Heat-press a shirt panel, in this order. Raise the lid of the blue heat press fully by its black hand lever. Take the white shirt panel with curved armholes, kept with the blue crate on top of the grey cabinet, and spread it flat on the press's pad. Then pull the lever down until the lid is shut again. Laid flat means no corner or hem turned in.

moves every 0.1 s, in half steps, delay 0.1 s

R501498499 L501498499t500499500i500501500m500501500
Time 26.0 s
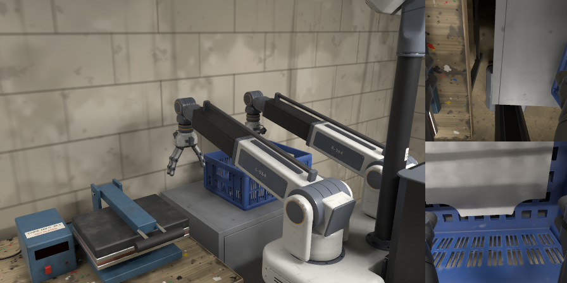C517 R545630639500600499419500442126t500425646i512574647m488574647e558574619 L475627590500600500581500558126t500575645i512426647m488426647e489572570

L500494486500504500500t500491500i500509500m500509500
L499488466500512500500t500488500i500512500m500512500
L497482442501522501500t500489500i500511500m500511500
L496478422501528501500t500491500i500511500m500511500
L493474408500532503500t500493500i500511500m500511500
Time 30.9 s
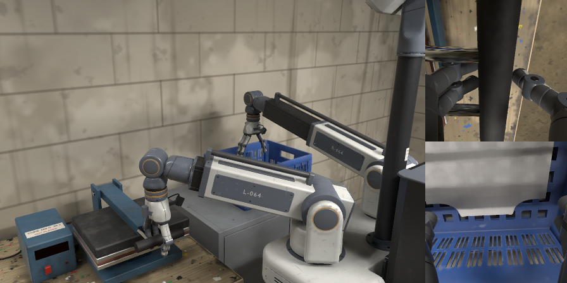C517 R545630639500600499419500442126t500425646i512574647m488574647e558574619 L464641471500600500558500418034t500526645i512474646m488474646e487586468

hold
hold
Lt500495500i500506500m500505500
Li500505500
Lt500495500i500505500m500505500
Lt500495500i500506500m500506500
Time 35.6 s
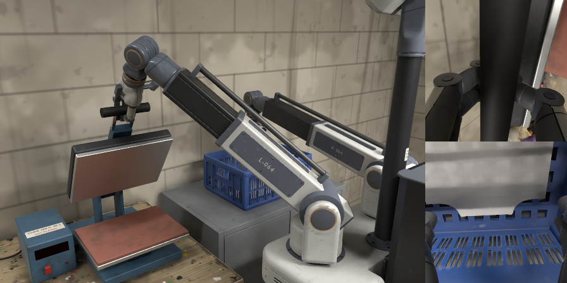C517 R545630639501600499419500442126t500425646i512574647m488574647e558574619 L436558511462576553544565438000t500503643i512501645m488499644e477528475

L497490506501500501500
L496488507t500475482i500519488
L504496498500500500500m500515491
hold
Lt500475483
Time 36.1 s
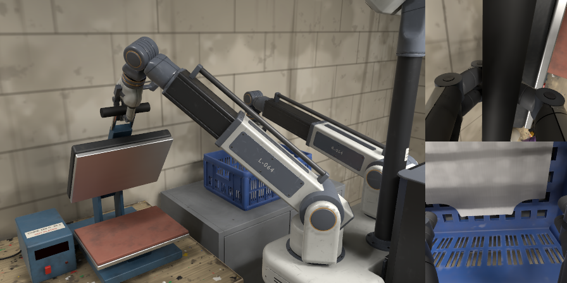C517 R545629639501600499419500442126t500425646i512574647m488574647e558574619 L435559511462575554544566439000t500502643i512503644m488500643e477528475

hold
hold
hold
L504496498500500500500
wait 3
L504496498500500500500
hold
hold
Lt500477484i500517489
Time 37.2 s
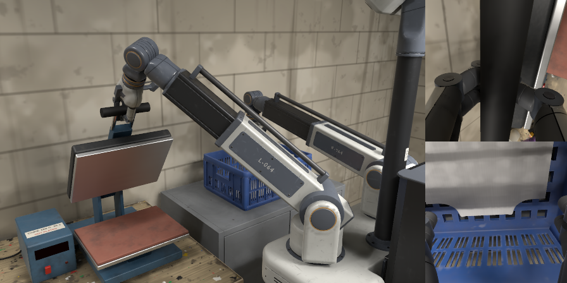C517 R545630639501600499419500442126t500425646i512574647m488574647e558574619 L435559511462575554544566439000t500501642i512503644m488500643e477529475

Lt500478483m500514492
Lt500486489i500509494m500506496
Lt500507499i500488501m500488502
Lt500526503i500476503m500477504
Lt500529503i500471503m500476504
L501498499t500526503i500475503m500478503
Lt500512501
Lt500503500i500494500
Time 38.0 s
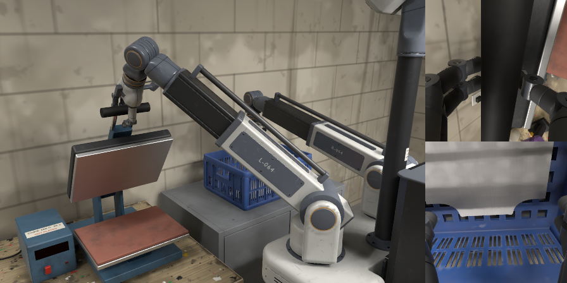C517 R545630639500600499419500442126t500425646i512574647m488574647e558574619 L435558511462575554544566439034t500528645i512477647m488477647e477529475

Lm500498500
hold
Lt500499500
Li500501500
Lt500498501m500501500
Rt500502500i500498500m500498500 L503496497t500503501i500497500m500497500
R504490501500510500500t500511500i500489500m500489500 L511480485501500499500t500509501i500491500m500491500
R506478505500522500500t500512500i500488500m500488500 L522460471501500496500t500509500
R510468507500534500500t500511499i500489499m500489499 L538440459504500490500
